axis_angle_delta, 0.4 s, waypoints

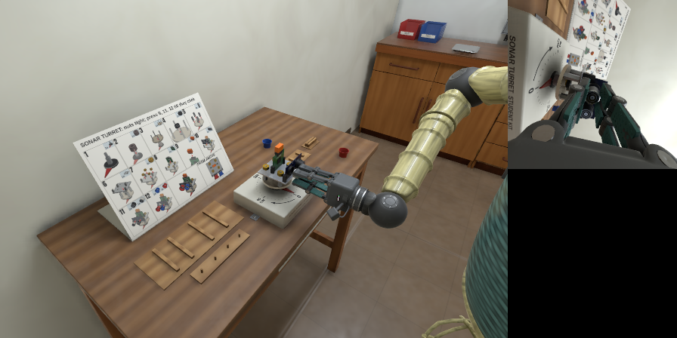R 589 7 146, 94 33 0, 0 0 100, 21. Base. Camera 137 490 648, 66 -46 -59, -58 -82 0

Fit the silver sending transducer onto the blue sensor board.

position: 0.2 0.1 0.1; gripper: 0.0
base: 0.0 0.0 0.0
